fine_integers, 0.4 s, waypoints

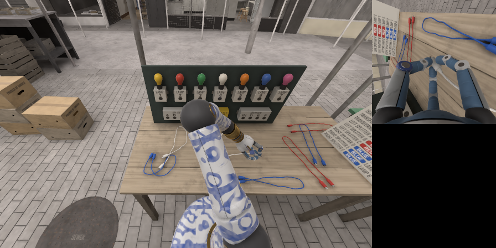R 429 -220 125, -21 -73 -64, 18 62 -76, 12, tips 0 -12 146, 13 5 146, -14 5 146. Base. Head 0 46. Camera 20 151 774, 70 0 -72, 0 -100 0
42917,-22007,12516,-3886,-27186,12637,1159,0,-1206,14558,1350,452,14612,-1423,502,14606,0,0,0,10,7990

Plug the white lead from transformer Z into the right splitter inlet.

50860,-25803,10631,1577,-28706,13683,0,0,-1075,14521,657,261,14302,-723,202,14306,0,0,0,15,7989
